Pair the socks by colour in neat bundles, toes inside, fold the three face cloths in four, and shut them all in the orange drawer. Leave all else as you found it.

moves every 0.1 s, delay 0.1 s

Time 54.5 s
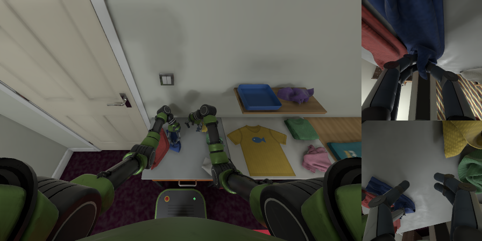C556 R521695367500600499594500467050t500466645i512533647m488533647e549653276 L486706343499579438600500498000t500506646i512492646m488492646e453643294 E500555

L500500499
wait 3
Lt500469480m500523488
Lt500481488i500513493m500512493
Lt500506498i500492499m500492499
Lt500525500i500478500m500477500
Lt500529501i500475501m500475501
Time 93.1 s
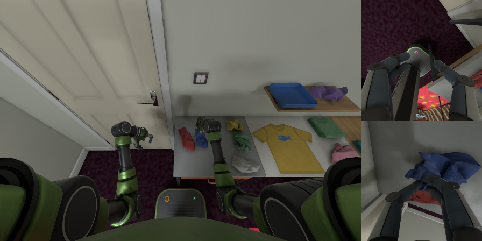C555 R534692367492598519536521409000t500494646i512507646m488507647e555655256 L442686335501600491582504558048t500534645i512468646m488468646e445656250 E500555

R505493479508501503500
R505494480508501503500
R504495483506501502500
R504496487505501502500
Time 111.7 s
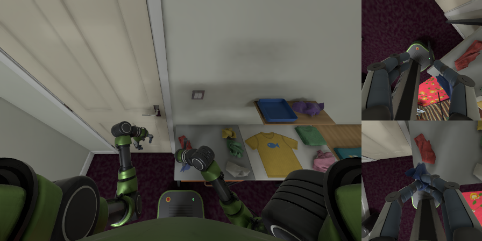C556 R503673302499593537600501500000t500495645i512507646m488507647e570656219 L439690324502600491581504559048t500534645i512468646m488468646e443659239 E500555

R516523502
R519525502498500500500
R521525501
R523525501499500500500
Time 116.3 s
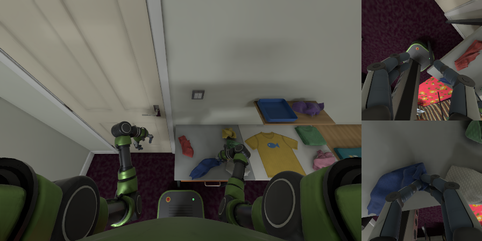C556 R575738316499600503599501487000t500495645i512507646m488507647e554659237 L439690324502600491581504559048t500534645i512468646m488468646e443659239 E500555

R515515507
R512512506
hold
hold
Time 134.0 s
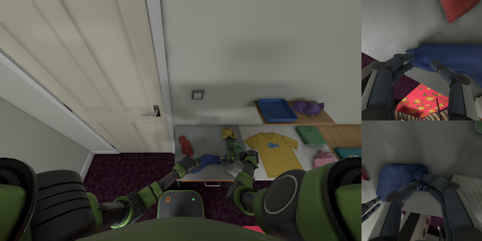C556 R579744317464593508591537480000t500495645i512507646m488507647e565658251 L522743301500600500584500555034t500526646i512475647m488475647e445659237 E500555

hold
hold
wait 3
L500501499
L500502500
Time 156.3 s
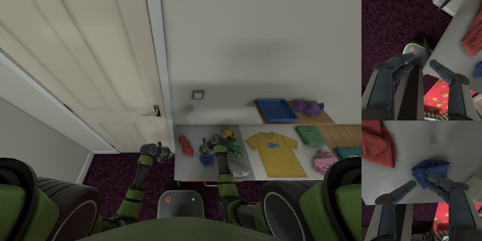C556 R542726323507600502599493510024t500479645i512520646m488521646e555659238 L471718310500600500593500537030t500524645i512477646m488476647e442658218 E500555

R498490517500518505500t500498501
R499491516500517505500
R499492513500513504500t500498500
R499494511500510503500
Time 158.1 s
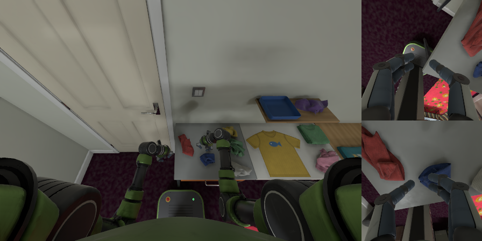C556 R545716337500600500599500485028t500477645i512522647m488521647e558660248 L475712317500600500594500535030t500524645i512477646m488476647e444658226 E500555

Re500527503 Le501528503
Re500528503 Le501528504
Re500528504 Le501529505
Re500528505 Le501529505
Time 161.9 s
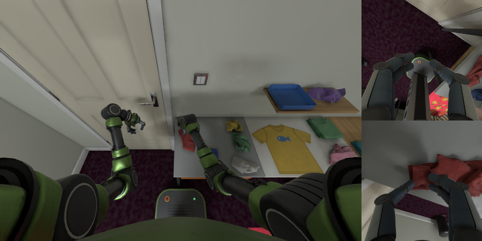C555 R503712372500600500550500413028t500477645i512522647m488521647e542654275 L425679354500600500592500538030t500524645i512477646m488476647e434655271 E500555

L498499500
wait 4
L501499499
L502498499
hold
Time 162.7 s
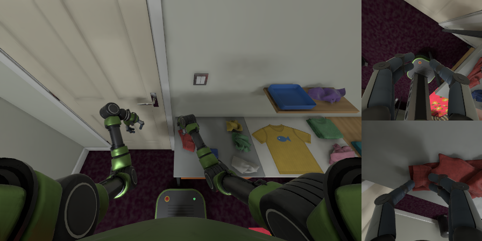C555 R502712372500600500549500413028t500477645i512522647m488521647e542654275 L424679355500600500592500538030t500524645i512477646m488476647e434655272 E500555

hold
hold
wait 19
R500502499
R499505499499499500500
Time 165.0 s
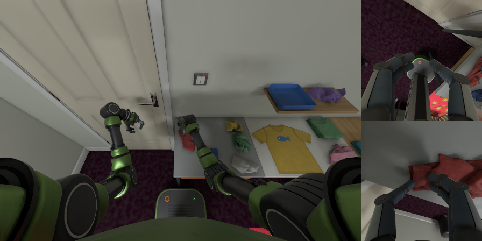C555 R502712372500600500549500413028t500477645i512522647m488521647e542654275 L424679355500600500592500538030t500524645i512477646m488476647e434655272 E500555

R499507500
R499508500500498500500
R499506499500499500500
R500503499
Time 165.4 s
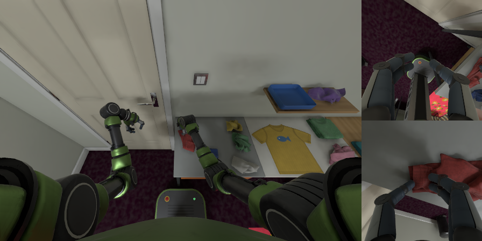C555 R502714372500600500551500414028t500477645i512522647m488521647e542653276 L424679355500600500592500538030t500524645i512477646m488476647e434655272 E500555

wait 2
Rm500501500
hold
Rt500504500i500495500m500496500
Rt500505500
R500502498i500495500m500495500
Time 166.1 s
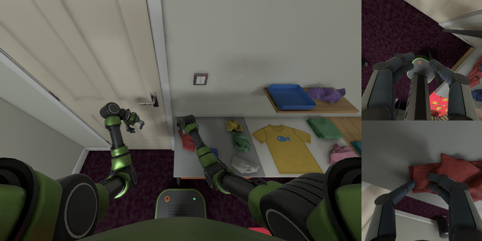C555 R502715372500600500551500414025t500478645i512521647m488521647e542653277 L424679355500600500592500538030t500524645i512477646m488476647e434655272 E500555

Rt500505500i500495500m500495500
Rt500505500i500495500m500495500
R501502499t500505500i500495500m500495500
R501503499t500505500i500495500m500495500
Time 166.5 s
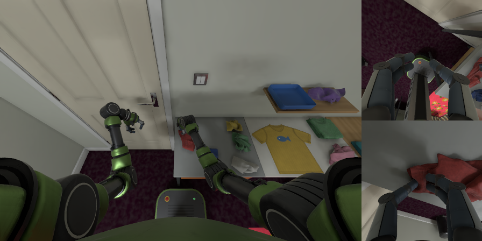C555 R502715372500600500551500414014t500484645i512516647m488515647e542653277 L424679355500600500592500538030t500524645i512477646m488476647e434655272 E500555

Rt500505500i500495500m500495500
R501502499t500505500i500495500m500495500
Rt500505500i500496500m500495500
Rt500505500i500496500m500495500
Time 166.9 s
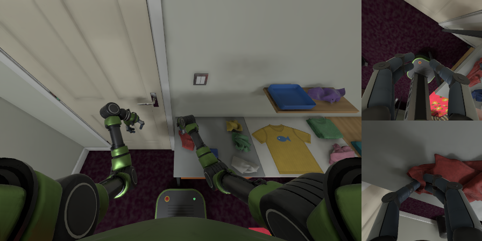C555 R502715373500600500551500414003t500490646i512510647m488510647e542653277 L424679355500600500592500538030t500524645i512477646m488476647e434655272 E500555

Rt500506500i500495500m500494500
Rt500507499
Rt500502499i500494500m500498499
Rt500510496i500494498m500492497
Rt500521489i500485493m500483492
R501502498t500531480i500477487m500475487
Rt500532478i500475486m500474485
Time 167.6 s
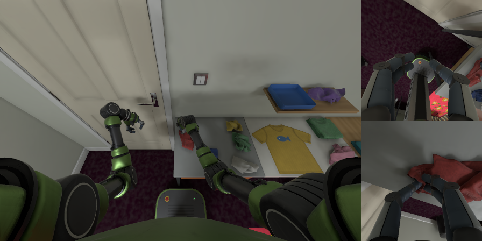C555 R502715373500600500551500414000t500492646i512508647m488508647e542653277 L424679355500600500592500538030t500524645i512477646m488476647e434655272 E500555

R501502498t500531479i500476487m500475486
hold
R501502498
R501503498
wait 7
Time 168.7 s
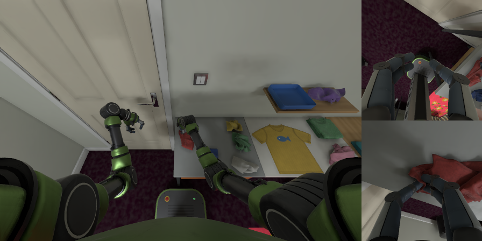C555 R502715373500600500551500414000t500494645i512507646m488507647e542653277 L424679355500600500592500538030t500524645i512477646m488476647e434655272 E500555

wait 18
R502497495501499501500
R503490492502498501500
R505481488504496501500
R507472485506494501500
R508466482507493502500
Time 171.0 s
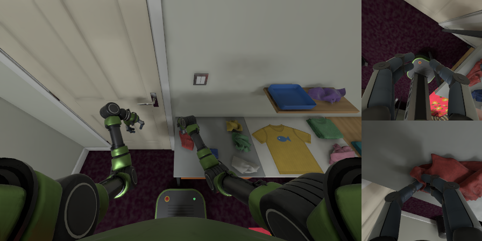C555 R502712370499600502552502415000t500494645i512507646m488507647e543654273 L424679355500600500592500538030t500524645i512477646m488476647e434655272 E500555

R508463481507492502500
R508461482508491501500
R507460483508490500500
R507458485508489499500
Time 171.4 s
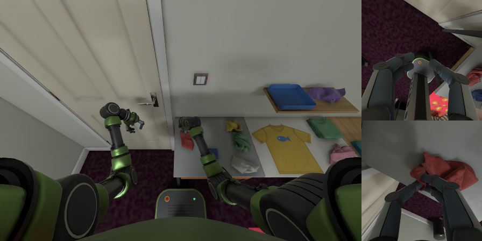C555 R505701365497599510559510420000t500494645i512507646m488507647e547657265 L424679355500600500592500538030t500524645i512477646m488476647e434655272 E500555

R505457486508488498500
R505456488509487497500
R504456488509487497500
R504456489509487497500
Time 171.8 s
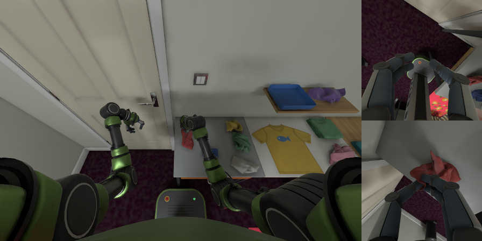C555 R507686361497598520571516431000t500494645i512507646m488507646e549659259 L424679355500600500592500538030t500524645i512477646m488476647e434655272 E500555

R503456489509486497500
R503457490509486496500
R502457491508486496500
R500456494508485495500
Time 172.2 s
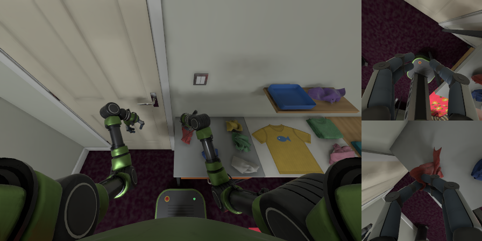C555 R507671358497595530581520445000t500494645i512507646m488507646e549659258 L424679355500600500592500538030t500524645i512477646m488476647e434655272 E500555

R497456496507484494500
R494456498506483492500
R492456499505483492500
R491457500505483491500
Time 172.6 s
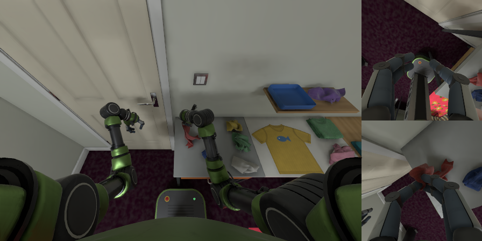C555 R507659357497593536590518460000t500494645i512507646m488507646e548658262 L424679355500600500592500538030t500524645i512477646m488476647e434655272 E500555

R490457500505483491500
R487461501505483491500
R483465501505483492500
R477474503503486494500
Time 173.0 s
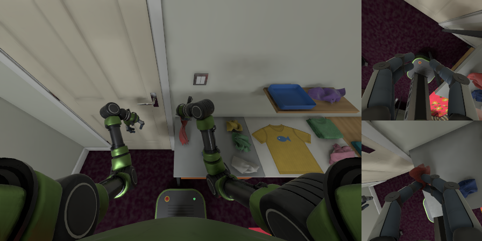C555 R503644358499591542598510481000t500494645i512507646m488507646e542654274 L424679355500600500592500538030t500524645i512477646m488476647e434655272 E500555

R470482504501490496500
R465490506500493497500
R461496506500494497500
R459501506500494497500
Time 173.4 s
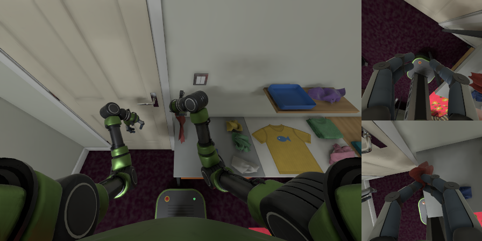C555 R494639359499590543600505492000t500494645i512507646m488507646e538651279 L424679355500600500592500538030t500524645i512477646m488476647e434655272 E500555

R459504506500495498500
R460508506500496499500
R461513505499498500500
R465519504498499500500
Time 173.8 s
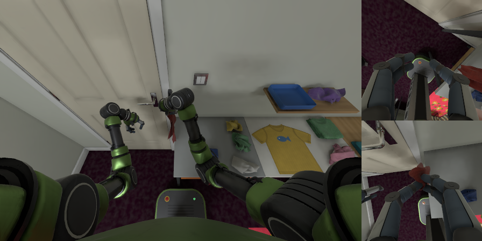C555 R481640362499590543600502497000t500494645i512507646m488507646e531648282 L424679355500600500592500538030t500524645i512477646m488476647e434655272 E500555

R469523503
R477525502497500500500
R485526502497500500500
R493524501497500501500
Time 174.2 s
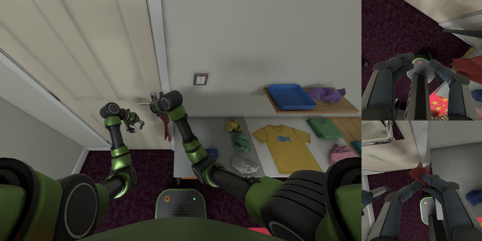C555 R470647363500591541600501498000t500494645i512507646m488507646e528647282 L424679355500600500592500538030t500524645i512477646m488476647e434655272 E500555

R498521500497499501500
R501514499
hold
R501502499500500500500
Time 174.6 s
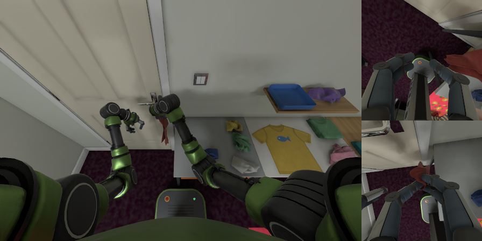C555 R468654363499593537600502498000t500494645i512507646m488507646e528648281 L425679355500600500592500538030t500524645i512477646m488476647e434655272 E500555

R501500499
hold
hold
hold
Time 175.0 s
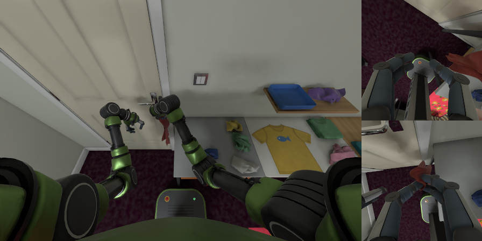C555 R468655364499593537600502498000t500494645i512507646m488507646e528648281 L424679355500600500592500538030t500524645i512477646m488476647e434655272 E500555

hold
R502499498
hold
hold
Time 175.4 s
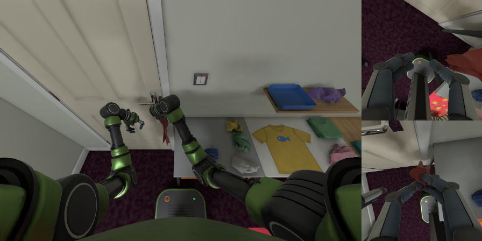C555 R468655363499593537600502498000t500494645i512507646m488507646e528648281 L424679355500600500592500538030t500524645i512477646m488476647e434655272 E500555

R502499499
hold
hold
hold
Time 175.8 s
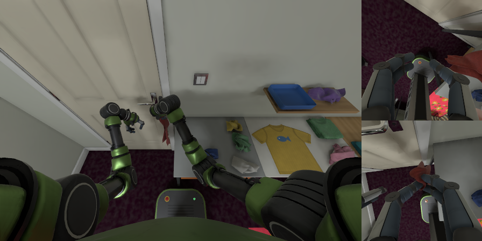C555 R468655363499593537600502498000t500494645i512507646m488507646e529648281 L424679355500600500592500538030t500524645i512477646m488476647e434655272 E500555

hold
hold
hold
hold
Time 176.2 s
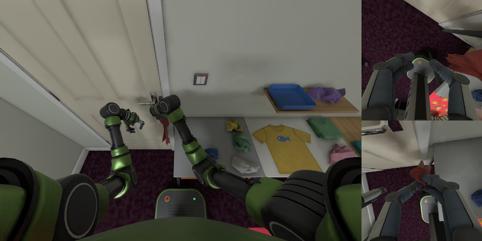C555 R468655363499593537600502498000t500494645i512507646m488507646e529648281 L424679355500600500592500538030t500524645i512477646m488476647e434655272 E500555

hold
hold
hold
hold
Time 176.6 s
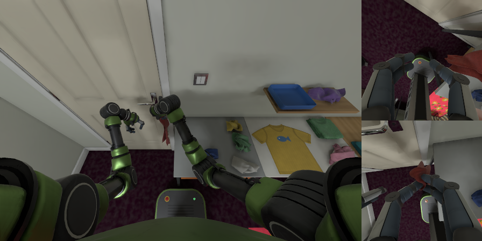C555 R468655363499593537600502498000t500494645i512507646m488507646e529648281 L424679355500600500592500538030t500524645i512477646m488476647e434655272 E500555

hold
hold
hold
hold
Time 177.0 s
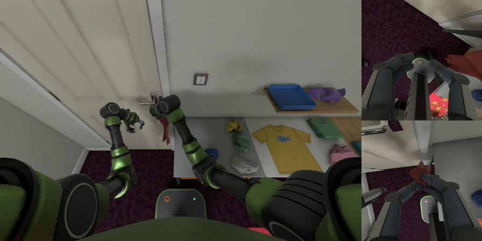C555 R468655363499593537600502498000t500494645i512507646m488507646e529648281 L424679355500600500592500538030t500524645i512477646m488476647e434655272 E500555

hold
hold
hold
hold
